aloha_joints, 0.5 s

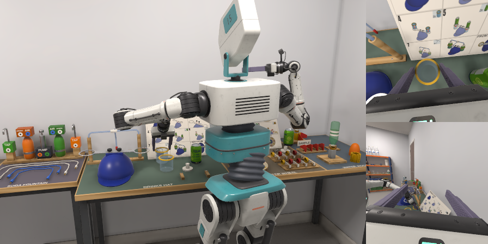R joints 27 47 41 133 -67 83 4, 350 -234 551, 58 81 -7, 81 -58 -7, 128. L joints 67 52 -86 111 -134 64 58, 534 206 97, 50 -8 -86, -17 -99 0, 84. Torso joints 383. Base. Camera -1049 713 693, 90 -37 -26, -38 -92 -1
[1.162, 0.914, -1.495, 1.944, -2.347, 1.113, 1.013, 0.65, 0.478, 0.815, 0.723, 2.316, -1.172, 1.443, 0.076, 1.00, 0.383, 0.000, 0.000, 0.000]

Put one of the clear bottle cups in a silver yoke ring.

[1.287, 1.038, -1.407, 1.909, -2.156, 1.195, 0.927, 0.64, 0.476, 0.814, 0.724, 2.317, -1.173, 1.444, 0.075, 1.00, 0.384, 0.000, 0.000, 0.000]
